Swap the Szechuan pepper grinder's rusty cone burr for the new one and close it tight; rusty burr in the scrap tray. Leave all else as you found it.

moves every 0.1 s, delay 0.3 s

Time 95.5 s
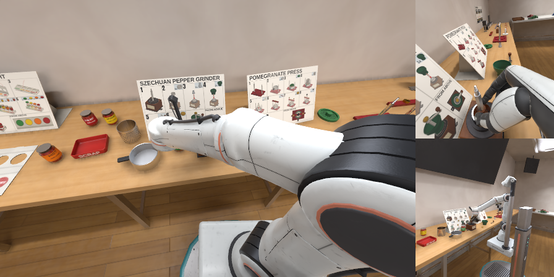C548 R498621375495575566600501507007t521546678i522586679m509561605r486557594l470555585e534528264 E499548

Rt502523492i503482493m500500495r500500496l501501496
Rt502524492i503481493m500500495r500500496l501501496
Rm500500496r500500496
Rm500500496r500501496l500501497
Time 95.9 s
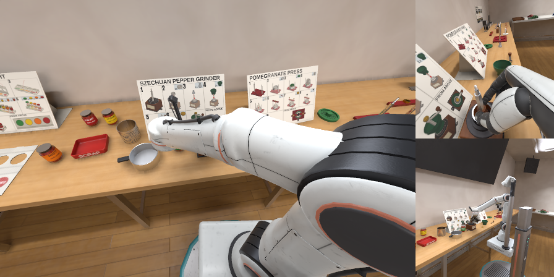C548 R498621375495575565600500507004t522547676i523584677m509561601r486557590l470556581e534528264 E499548

Rm500500496r499501496l500501497
Rm500500496r499501496l500501497
Rm500500496r499501496l500501497
R502496499m500501496l500501497
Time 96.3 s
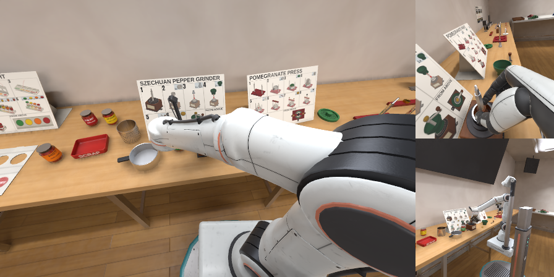C548 R498621375495575565600500507004t521547676i523584677m509562596r487557586l470557577e534528264 E499548

R502493499m500501497r500502498
R502487499
R501481499m500501498r500502499
R501474499
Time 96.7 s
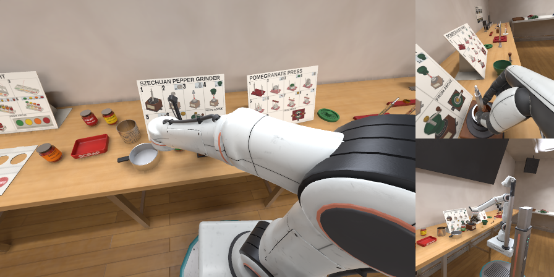C548 R498620375495576565600500507005t521547676i523584677m509563590r486558581l469559573e535528263 E499548

R502470499r499502499
R502465499
R501463499
R501461499
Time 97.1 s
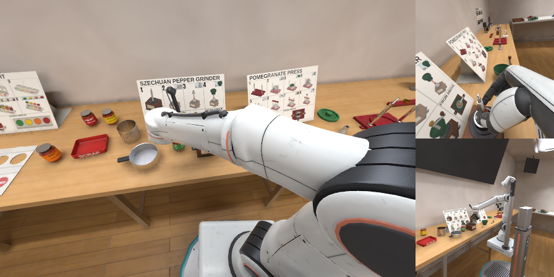C548 R498610375495576565600501507005t521547676i523584677m509564589r486560580l469559573e538528260 E499548

R501461500
R500460500
R496462500501500500500
R479477500501497500500
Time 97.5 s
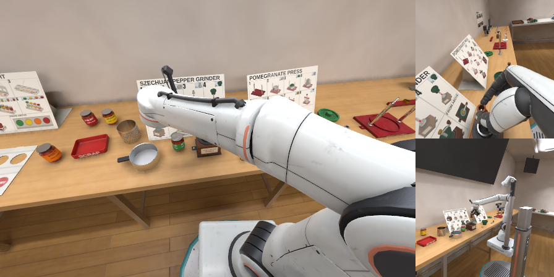C548 R498594375495576565600501507005t521548676i523584677m509564589r485561580l469559572e541528257 E499548

R461496499501494500500
R451511498501493500500
R449515498500492500500
R451516498500492500500
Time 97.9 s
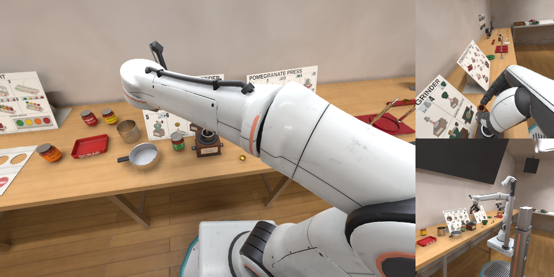C548 R489584374492575565599500511005t521548676i523584677m509564589r485561580l469559572e540528259 E499548

R450516498500492501500
R450517498500492501500
R450517498500491501500
R450517497500491501500
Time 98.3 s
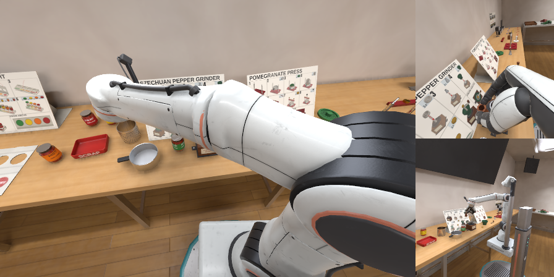C548 R466591373486575564598500521005t521548676i523584677m509564589r485561580l469559572e529528266 E499548

R450516497500491502500
R451516498500492502500
R451516498500492501500
R450516498500491501500
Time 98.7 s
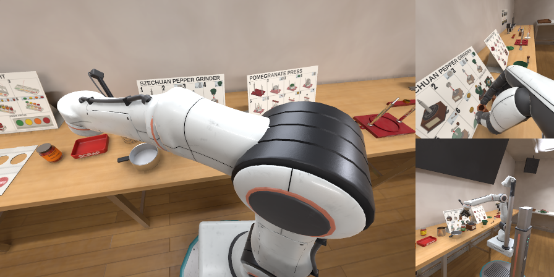C548 R444599372479576562595500532005t521548676i523584677m509564589r485561580l469559572e517531272 E499548

R449516498500491501500
R450516498500491501500t504523492
R450516498500491501500
R450516498500491502500
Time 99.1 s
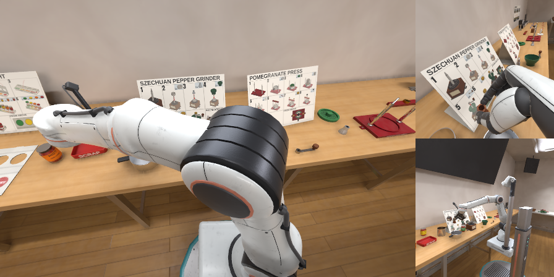C548 R422606371473576559591500542005t521548676i523584677m509564589r485561580l469559572e503536276 E499548

R450516498500492502500
R449516498501491501500
R450516498501491501500
R450516498500491501500
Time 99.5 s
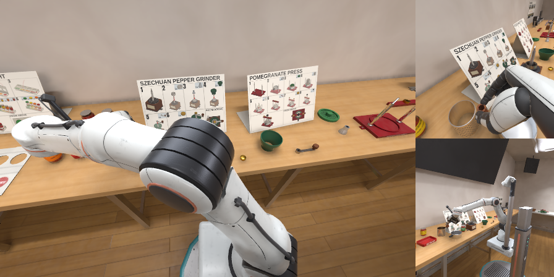C548 R399613370466576556585500552005t522548676i523584677m509564589r485561580l469559572e489544279 E499548

R450515498500491502500
R450515498500492502500
R454515499500492501500
R462512499501493501500
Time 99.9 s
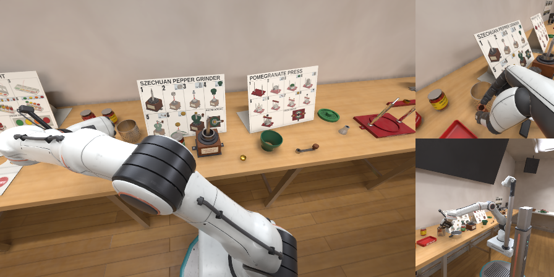C548 R377620369460576551579500562005t522548676i523584677m509564589r485561580l469559572e476556281 E499548

R473508499501495502500
R486503499
hold
hold
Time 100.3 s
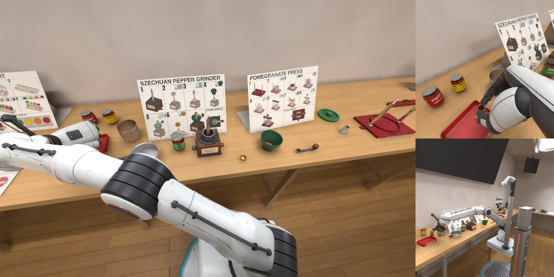C548 R360626368456576548574500568005t522548676i523584677m509564589r485561580l469559572e466569283 E499548

hold
R501499500500499500500
R500500501
R493505505
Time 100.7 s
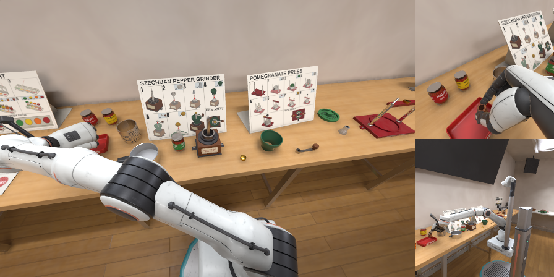C548 R359626368455575548573501568005t522548676i523584677m509564589r485561580l469559572e465569283 E499548

R485512509
R485518509501500499500
R489519507
R494517504
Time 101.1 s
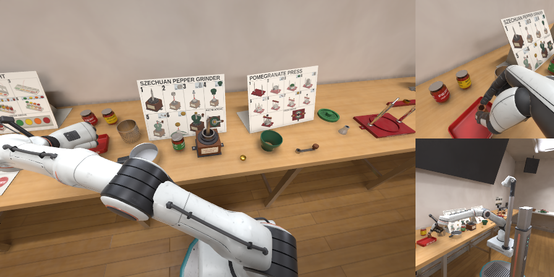C548 R356628370455576547573500569005t522548676i523584677m509564589r485561580l469559572e464572284 E499548

R498514501
R501513499
R501512499
R501506499
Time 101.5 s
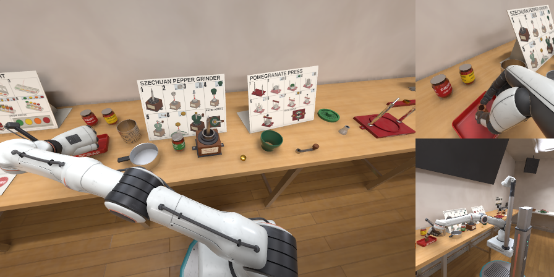C548 R352637373456576548573499569005t522548676i523584677m509564589r485561580l469559572e458585286 E499548

hold
hold
R501502499t501517495i502485495
Rt501506499i501495499
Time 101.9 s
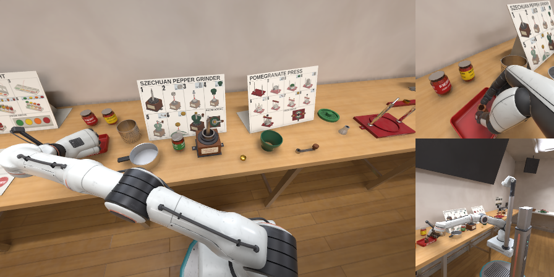C548 R352640373455575548572499569006t522547676i522585677m509564589r485561580l469559572e458585286 E499548

Rt500499500i500501500
Rt500499500i500501500
Rt500498500i500501500
Rt500498500i500501500
Rt500493500i500506500m500499502r500499502l500499502
Rt500492500i499510500m500500503r500500505l500499504
Ri499508500m500498510r500497508l500498504
